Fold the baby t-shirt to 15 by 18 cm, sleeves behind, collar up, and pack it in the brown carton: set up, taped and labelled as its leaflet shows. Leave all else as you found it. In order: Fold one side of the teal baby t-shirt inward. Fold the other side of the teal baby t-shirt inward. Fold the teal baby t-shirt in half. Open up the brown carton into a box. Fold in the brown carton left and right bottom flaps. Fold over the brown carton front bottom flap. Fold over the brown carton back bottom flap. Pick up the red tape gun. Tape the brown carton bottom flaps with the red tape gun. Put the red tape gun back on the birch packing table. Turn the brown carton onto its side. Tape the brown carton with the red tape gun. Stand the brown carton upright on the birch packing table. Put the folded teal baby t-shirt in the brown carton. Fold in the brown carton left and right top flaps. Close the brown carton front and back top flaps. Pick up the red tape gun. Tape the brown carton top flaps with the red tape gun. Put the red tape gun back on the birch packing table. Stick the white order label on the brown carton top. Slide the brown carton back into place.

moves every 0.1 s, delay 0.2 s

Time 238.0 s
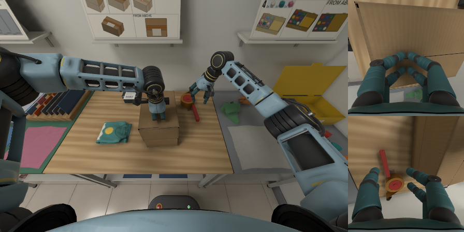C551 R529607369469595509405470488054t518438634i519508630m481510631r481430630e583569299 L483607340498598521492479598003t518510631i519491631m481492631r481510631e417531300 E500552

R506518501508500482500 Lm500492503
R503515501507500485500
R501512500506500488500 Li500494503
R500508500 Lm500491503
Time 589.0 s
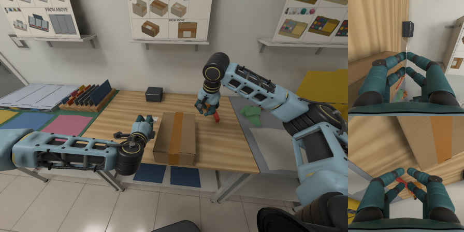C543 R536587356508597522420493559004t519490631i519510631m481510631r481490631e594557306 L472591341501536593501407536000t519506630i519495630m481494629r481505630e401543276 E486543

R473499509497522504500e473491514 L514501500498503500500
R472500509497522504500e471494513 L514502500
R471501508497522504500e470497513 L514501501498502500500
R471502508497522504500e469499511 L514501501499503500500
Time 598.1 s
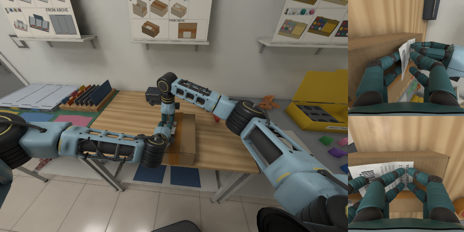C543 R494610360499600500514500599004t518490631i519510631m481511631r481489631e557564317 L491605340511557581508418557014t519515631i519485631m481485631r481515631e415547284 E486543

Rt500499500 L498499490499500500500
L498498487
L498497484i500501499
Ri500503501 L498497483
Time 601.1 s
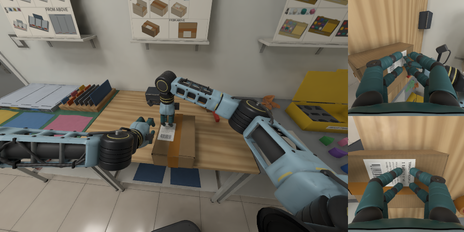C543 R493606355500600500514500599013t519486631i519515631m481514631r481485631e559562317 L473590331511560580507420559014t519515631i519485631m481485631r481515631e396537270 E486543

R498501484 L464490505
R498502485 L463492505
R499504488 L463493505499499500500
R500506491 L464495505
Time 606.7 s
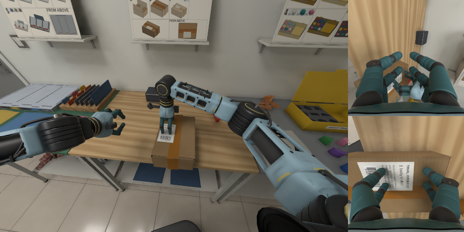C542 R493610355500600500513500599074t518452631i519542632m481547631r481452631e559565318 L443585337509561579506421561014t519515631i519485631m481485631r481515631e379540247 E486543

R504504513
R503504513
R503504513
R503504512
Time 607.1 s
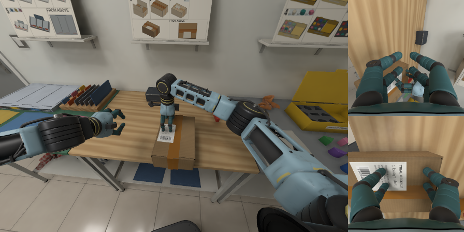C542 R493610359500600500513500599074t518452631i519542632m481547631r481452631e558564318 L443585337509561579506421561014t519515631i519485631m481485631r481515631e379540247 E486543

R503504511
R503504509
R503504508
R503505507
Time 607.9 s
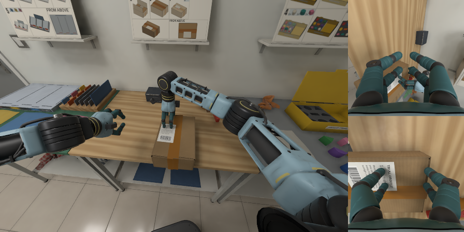C543 R494610365500600499514501599079t518450631i519545632m481547631r481451631e554563318 L443585337509561579506421561014t519515631i519485631m481485631r481515631e379540247 E486543

Rt500508501i500493500m500493501r500510501
R501500500500500500500
R501499500t500506500i500496500m500496500r500507500
R501497500502500500500t500501500i500502500m500502500r500501500
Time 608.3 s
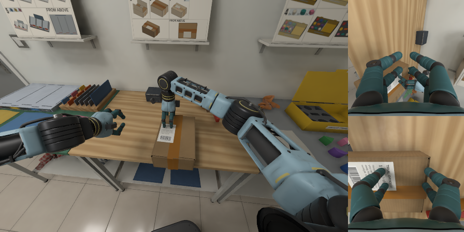C543 R494610365500600499514501599076t518452631i519544631m481544632r481453631e554563318 L443585337509561579506421561014t519515631i519485631m481485631r481515631e379540247 E486543

R501494500503500499500t500496500i500507500m500506500r500495500
R501491499t500494500i500508500m500508500r500493500
R501491496
R500494492
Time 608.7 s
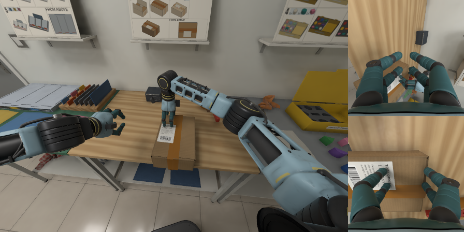C543 R494609365500600500514500599076t518453631i519545632m481545632r481455631e554562317 L443585336509561579506421561014t519515631i519485631m481485631r481515631e379540246 E486543

R500497487
R499498482
R499498477
R498498473
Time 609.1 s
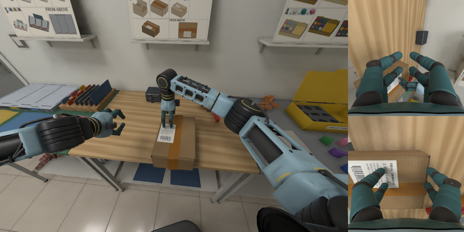C543 R494607362501600501513499599083t518450631i519549631m481549632r481451631e555562317 L443584336509561579506421561014t519515631i519485631m481485631r481515631e379540246 E486543

R498499470
R498500470
R498501472
R498502474
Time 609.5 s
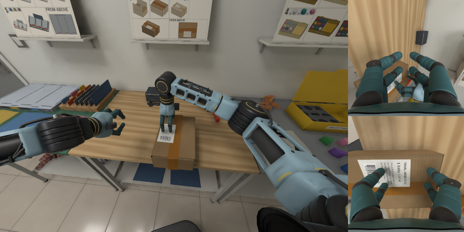C543 R493607354501600501513499599083t518450631i519549631m481550632r481451631e559564317 L443585336509561579506421561014t519515631i519485631m481485631r481515631e379540246 E486543

R498505479
R499508486
R500510493
R501511497
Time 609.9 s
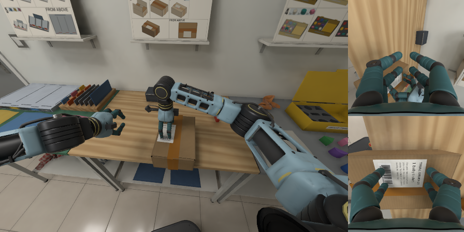C543 R492608346501600501513499599083t518450631i519549631m481550632r481451631e562566317 L443585337509561579506421561014t519515631i519485631m481485631r481515631e379540246 E486543

R501509498
hold
Rr500499500
hold
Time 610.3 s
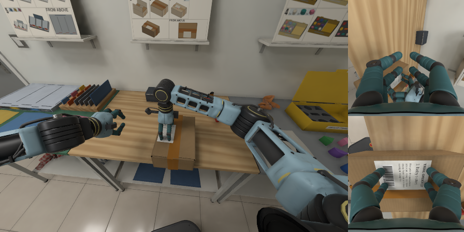C543 R492610346500600500514500599083t518450631i519549631m481550632r481451631e562567317 L443585337509561579506421561014t519515631i519485631m481485631r481515631e379540246 E486543

hold
R501502499t500498500i500502500m500502500r500496500
R501497498t500497500i500503500m500502499
R501493498r500495500e501493501
R501488496502500500500i500503499m500502499r500498499
R501486493504500500500i500501500m500501500
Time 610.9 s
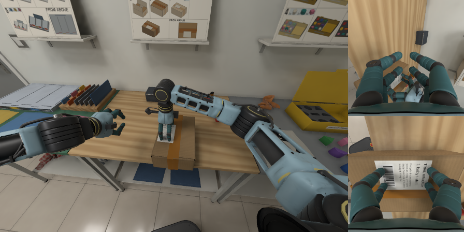C543 R492610345500600500514500599086t519449631i519551631m481551631r481449631e562567316 L443585337509561579506421561014t519515631i519485631m481485631r481515631e379540246 E486543

R502486488506500499500t500501500r500501500
R503488481508500499500i500499500
R505489475508500499500m500499500
R507490469508500499500e512492500
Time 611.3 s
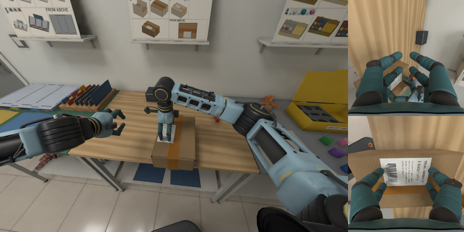C543 R492606343501600505514495599088t519448631i519553631m481552631r481448631e563565317 L443585337509561579506421561014t519515631i519485631m481485631r481515631e379540246 E486543

R508492466508500499500e513488500
R509495466509500498500e512488500
R509497466509500498500e509487500
R511500466510500498500e509485500
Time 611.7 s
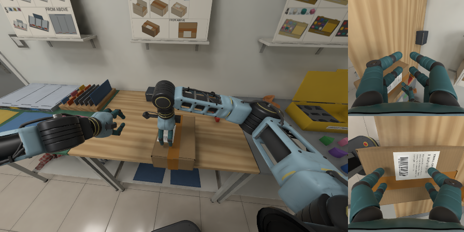C543 R494602334502599515513485598087t519449631i519552631m481552631r481448631e567563316 L443584337509561579506421561014t519515631i519485631m481485631r481515631e379540246 E486543

R512502465511500499500e507488499
R512505468512500498500e504486500
R511506472512500498500e502487501
R507509481509500499500e499490501
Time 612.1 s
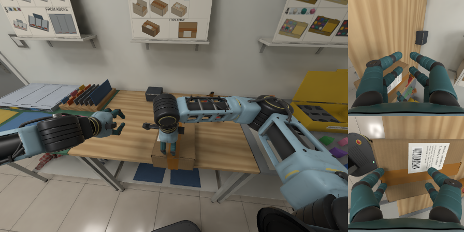C543 R497602323504596527513473595087t519449631i519551631m481551631r481448631e571558316 L443584337509561579506421561014t519515631i519485631m481485631r481515631e379540246 E486543

R504512490505500499500
R502515496
R501518498
R501518499500500500500
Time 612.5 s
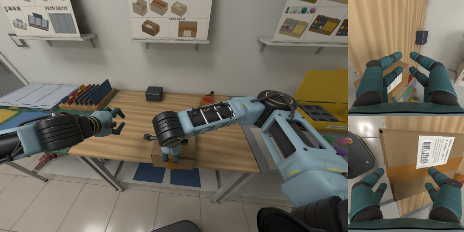C543 R500604318505593536513463592087t519449631i519551631m481551631r481448631e571554317 L443583337509561579506421561014t519515631i519485631m481485631r481515631e379539246 E486543

R501516499
R501511499
hold
hold
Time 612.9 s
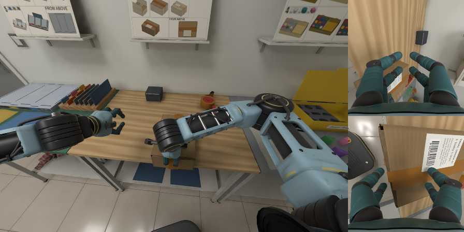C543 R500610318505593536512463592087t519449631i519551631m481551631r481448631e571557317 L443583337509561579506421561014t519515631i519485631m481485631r481515631e379539246 E486543

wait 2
R501499502
R501499504
R501500507
R502500509
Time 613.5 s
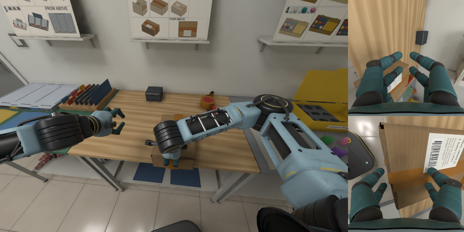C543 R500611318505593536512463592087t519449631i519551631m481551631r481448631e571557316 L443583337509561579506421561014t519515631i519485631m481485631r481515631e379539246 E486543

R502500511
R503499514
R503499515
R503499516
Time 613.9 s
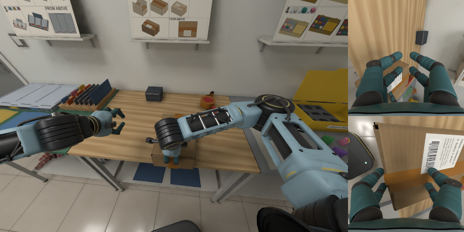C543 R500611320505593536512463592087t519448631i519551631m481551631r481448631e572557316 L443583337509561579506421561014t519515631i519485631m481485631r481515631e379539246 E486543

R503500516
R503500516
R503500517
R503499517
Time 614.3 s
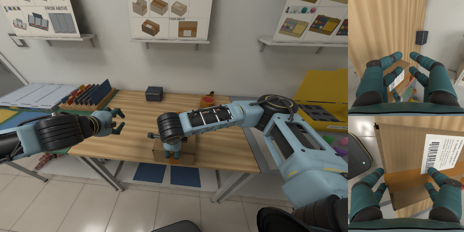C543 R501611326505593536512463592087t519448631i519551631m481551631r481448631e573557316 L443583337509561579506421561014t519515631i519485631m481485631r481515631e379539246 E486543

R503499517
R503499516
R503500516
R503500515
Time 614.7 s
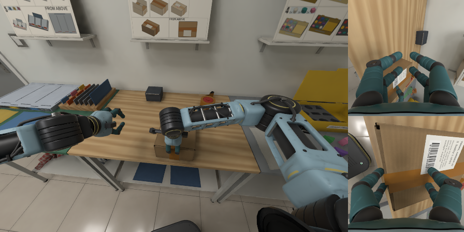C543 R501611331505593536512464592087t519448631i519551631m481551631r481448631e575557315 L443583337509561579506421561014t519515631i519485631m481485631r481515631e379539246 E486543

R502500513
R502499512
R502499510
R502499508
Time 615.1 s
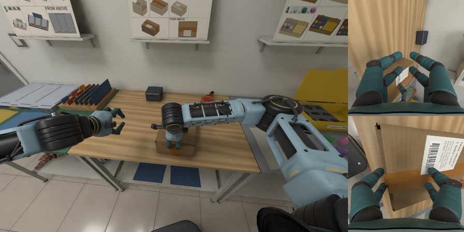C543 R502611337505593536512463592087t519448631i519551631m481551631r481448631e576557315 L443583337509561579506421561014t519515631i519485631m481485631r481515631e379539246 E486543

hold
hold
hold
hold
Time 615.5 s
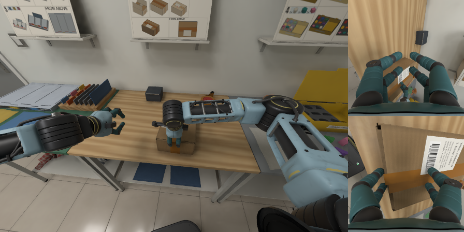C543 R503611340505593536512463592087t519448631i519551631m481551631r481448631e576557315 L443583337509561579506421561014t519515631i519485631m481485631r481515631e379539246 E486543

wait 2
R500496496t500487500i500512500m500512500r500488500 Lt500512500i500488500m500488500r500513500e502494503
R500493493t500483499i500515500m500515500r500486500 Lt500524500i500476500m500476500r500524500
R499488490t500486499 Lt500534500i500466500m500465500r500535500
R500486490t500496500m500506500 Lt500538500i500461500m500461500r500539500
R501480491500499500500i500502500 Lt500528500i500468499m500468499r500532499
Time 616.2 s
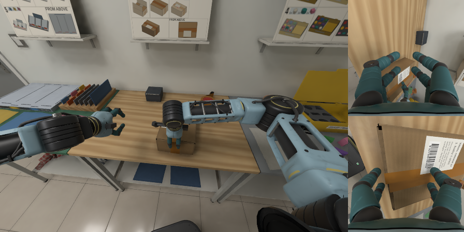C543 R503611339505593536512463592106t518438631i519560631m481560631r481440631e576557315 L443584337509561579506421561033t519525631i519476631m481476631r481524632e379539246 E486543

R503476493
R507472494500498500500 Lt500507499
R511469495500498500500
R514470495500497501500 L501499499
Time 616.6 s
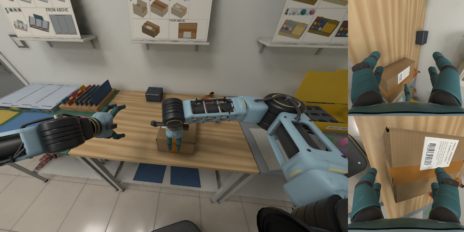C543 R503606336505593536512463592112t518434631i519566631m481566631r481434631e576555315 L443585337509561579506421561110t519563631i519438632m481438632r481563632e379539246 E486543

R516473496501496501500
R518477496501493502500
R521481497501490502500
R523483496500488502500
